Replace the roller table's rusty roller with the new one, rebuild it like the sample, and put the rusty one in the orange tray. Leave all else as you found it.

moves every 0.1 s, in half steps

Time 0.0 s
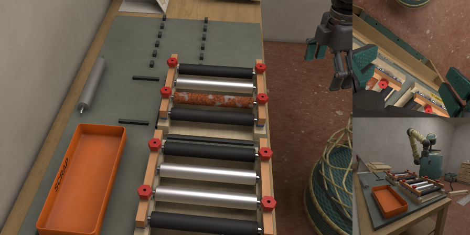C544 R592653444500600500524500403112e621546550

hold
B504500501
B515500505
B529500510
B542501514
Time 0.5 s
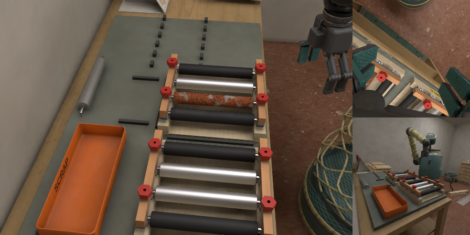C544 R584653439500600500526500404112e614546547

B551501517
B556501518
B558501519
B556501518
B550501516
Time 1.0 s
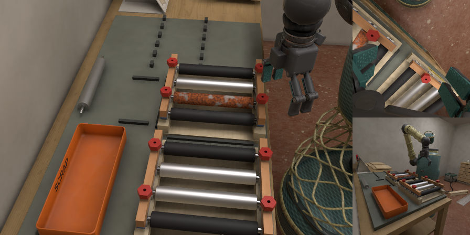C544 R561653421500600500533500406112e583546532

B540501513
B527500508
B512500503
hold
hold
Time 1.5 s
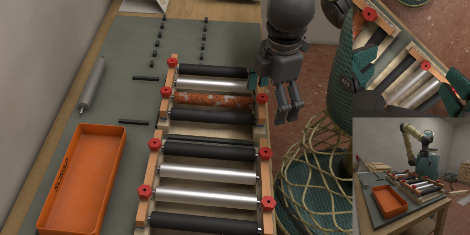C544 R554653416500600500535500406112e571546525

hold
hold
hold
hold
hold
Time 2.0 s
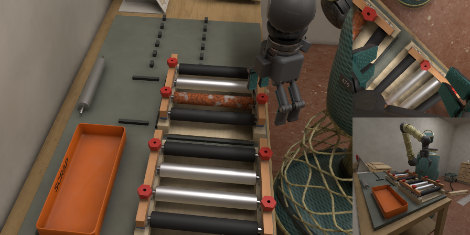C544 R554653415500600500535500406112e571546525

hold
R489500508500508500460
R476502517500518500460
R454506532500532500460
R435508543500546500460
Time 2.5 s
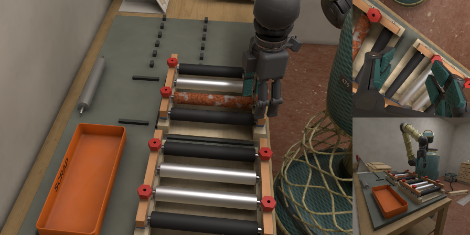C544 R546654421500600500517500402065e572546527

R424510552500556500481e508494521
R417512556500562500500e505494521
R414512558500562500500e508494514
R412510560501562502500e509494509
R414510558501564502500e508496504
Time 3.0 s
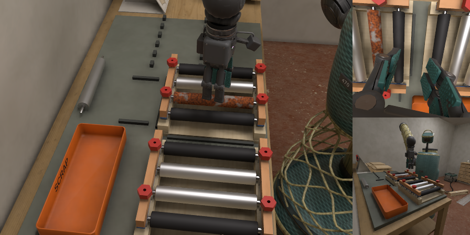C544 R523657436501600500460500408050e573544531

R414510558501564502500e504498499
R414512558501562502500
R414512558501562502500
R420510554501558502500
R430508547501550502500
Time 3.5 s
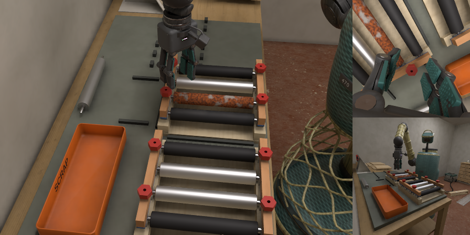C544 R500660452500600500416500445050e573545530

R450506533500536500500e491506494
R466504521501524502500e492504499
R484502512501512502500e498500497
R497500502
hold
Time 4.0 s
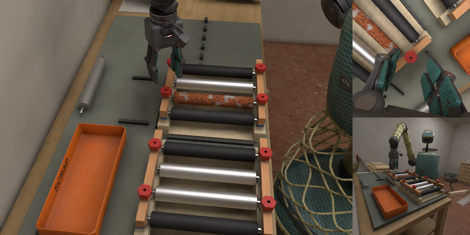C544 R494661456500600500409500459050e571545529

hold
R500508500500500500490
R503520500
R501538502
R500548500
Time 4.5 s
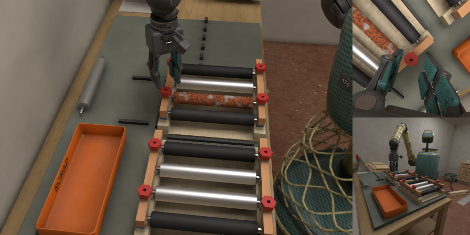C544 R494667457500600500409500459040e570546528

R500548500
R502542499e484512492
R502532499e487510495
R500526500500502500500e491508494
R500514500e495502496
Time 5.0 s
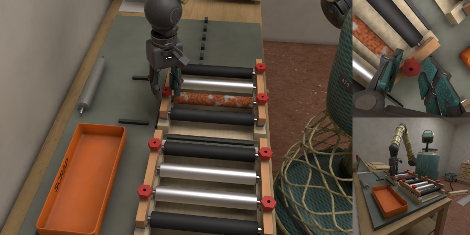C544 R494677457500600500408500460040e566549525

hold
hold
hold
R500500500500494500460
R500500500498486501500
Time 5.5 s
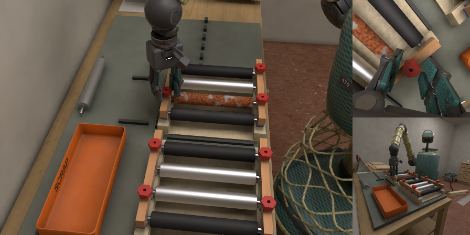C544 R494677457500600500410500457035e565549525

R500498500498472501500
R500498500500454500500
R500498500500426500500e464520553
R500498500501402502500e451530569
R500498500500392500500
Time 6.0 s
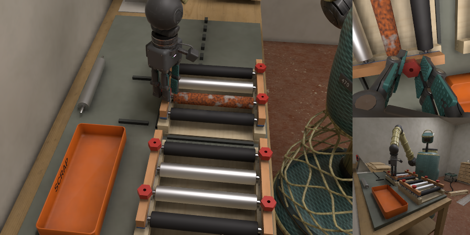C544 R494677457500600500455500411027e558554536

R500498500500390500500e446542570
R500498500500390500500
R500496500500390500500e449548563
R500496500500392500500
R500496500500392500500e455550551
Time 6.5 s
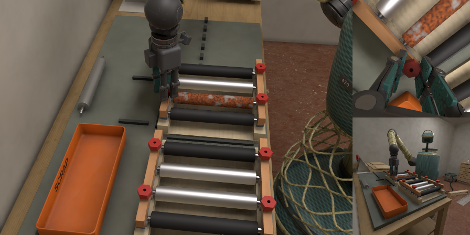C544 R494677457500600500554500416027e544566553

R500496500500390500500
R500496500500390500500e461550542
R500496500500390500500
R500496500500392500500e467548533
R500496500500392500500
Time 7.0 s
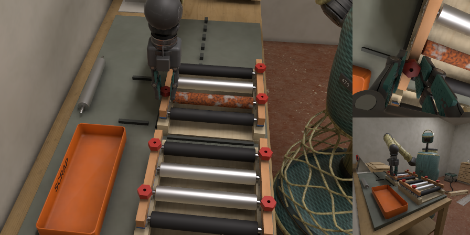C544 R494677457500600500600500504027e534579563

R500496500500390500500e472546527
R500496500500390500500
R500496500500392500500e476544522
R500496500500394500500
R500494500500394500500e480538517
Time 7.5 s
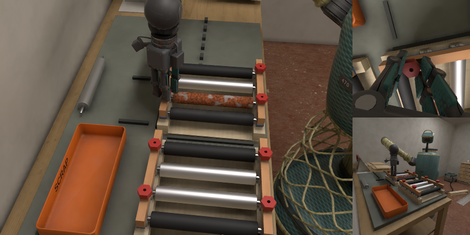C544 R494677457500600501548499587027e527591569

R502494499500394500500
R500494497500394500500e484534512
R500494497500396500500
R500494497500396500500e487532509
R500494497498396501500
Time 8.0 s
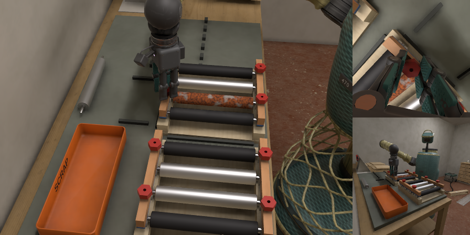C544 R494677457500600501453500588027e522601573

R499494498498396501500e487530509
R500494497500422500500
R500494497500466500500
hold
R500494497498500501500
hold
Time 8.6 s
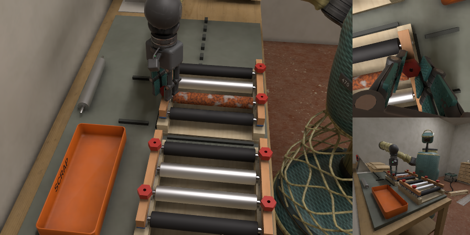C544 R494677457500600500419500559027e520606574

R500500500500500500500
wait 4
R500500500500500500500
hold
hold
hold
R500498497500510500511
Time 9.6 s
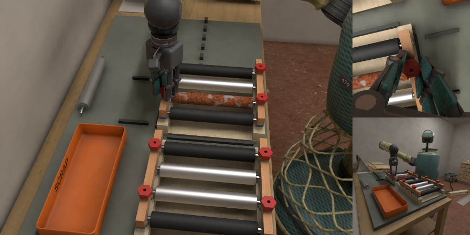C544 R494677457500600500419500558027e520606574

R500494497500520500500
R500494497500536500500
R503500498500554500500e505484494
R503500498500576500500
R502500499500594500500e511472492
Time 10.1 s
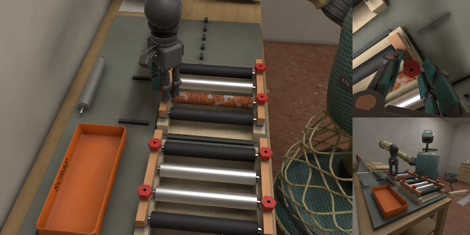C544 R494676457500600500450500587038e522601573

R502498499500602500500
R500498500500604500500e515468490
R500498500500604500500
R502500499499604498500e518466487
R502500499499606498500
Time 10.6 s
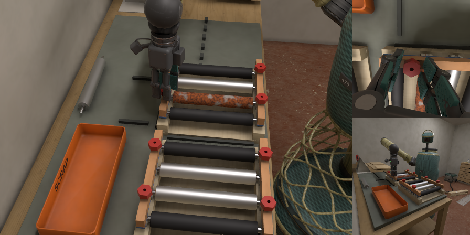C544 R494676457500600500544500590038e526592570

R502498499500608500500e520462483
R502496499500610500500
R502500499500610500500e524458478
R500498500500610500500
R500498500499610498500e528456473
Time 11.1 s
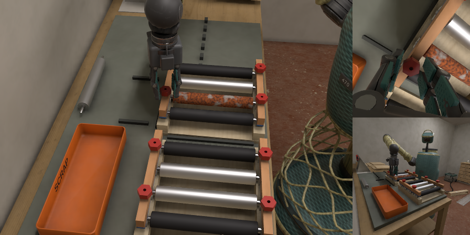C544 R494676457500600500600500507038e533580565

R500498500499610498500
R502500499500608500500e533452467
R502498499502608499500
R502498499502610499500e539452458
R500498500500610500500
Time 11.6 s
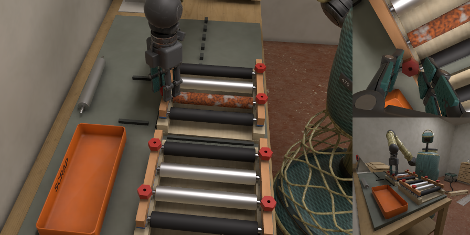C544 R494676457500600500556500417038e542567555

R500500500500608500500e544452452
R502498499500610500500
R502500499500610500500e549456441
R502498499500608500500
R500498500500608500500e550462433
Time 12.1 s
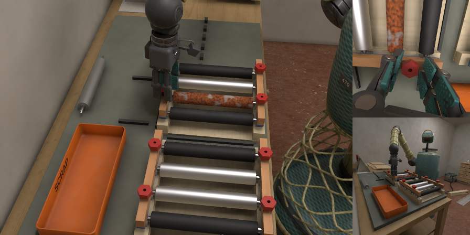C544 R494676457500600500457500410038e556555540

R499498498500600500500
R500500500500586500500
R500500500500562500500
R500500500500534500485e514494478
hold
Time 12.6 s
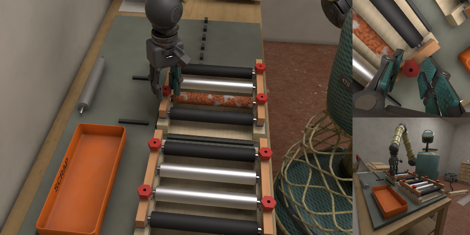C544 R494676457500600500409499458037e565549526

R500500500500494500500
R502500499500476500500
R502500499500460500500
R502500499500434500495e467520548
R502500499500408500500
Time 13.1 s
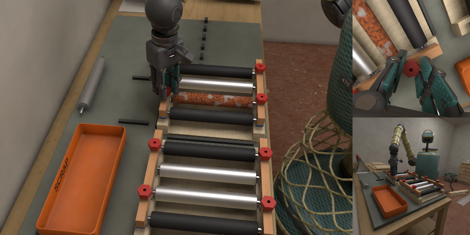C544 R494676457500600500426500433027e561551532

R502500499500394500500e444538574
R500500497500388500500
R500498497499388498500
R500498497499390498500e446550565
R500498497499390498500
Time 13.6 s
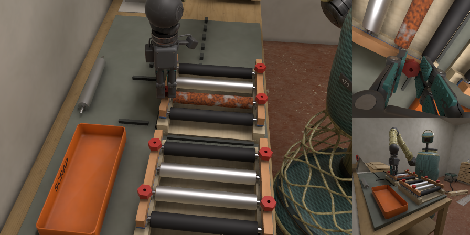C544 R494676457500600501518501402027e548562550

R500498497499388498500e450554555
R500498497497390500500
R500498497497388500500e456556546
R500500497497388500500
R502500496499390498500e462554537
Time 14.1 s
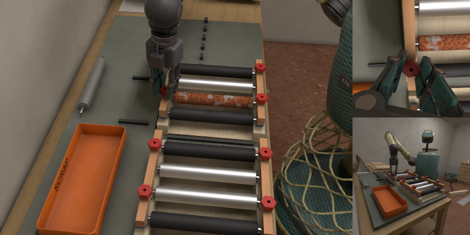C544 R494676457500600500594500467027e536575562

R502500496500390500500
R502500496499388498500e468552528
R502500496499388498500
R502500496499390498500e472550522
R503500498500392500500
